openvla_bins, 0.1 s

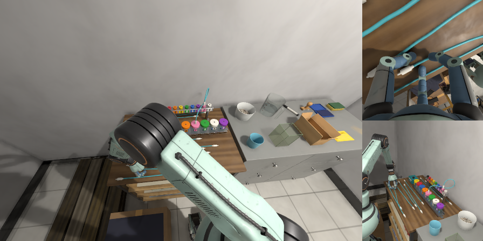R -202 275 728, 21 56 80, 62 56 -55, 30, tips 0 -24 147, 19 11 147, -19 10 146. Base. Head -6 50. Camera 1552, 0 -64 -77

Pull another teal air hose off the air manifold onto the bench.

128 127 126 128 128 128 50 128 128 128 128 128 128 128 128 128 128 128 128 128 128
